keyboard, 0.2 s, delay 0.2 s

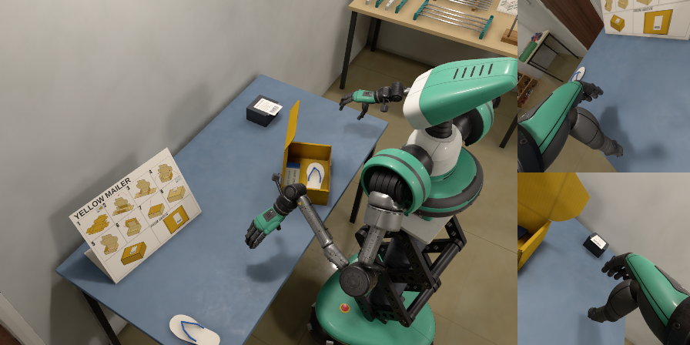R 404 1310 1539, -32 94 12, -87 -34 35, 73, tips 15 3 124, 21 91 125, 4 90 125, -12 91 122, -27 92 108. L 20 1328 913, 0 100 1, 90 0 44, 96, tips 15 12 123, 21 -106 124, 4 -107 125, -12 -107 122, -28 -105 102. Base. Camera 1462, 0 74 67, 100 0 0

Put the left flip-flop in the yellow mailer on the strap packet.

L> a27 s38 q5
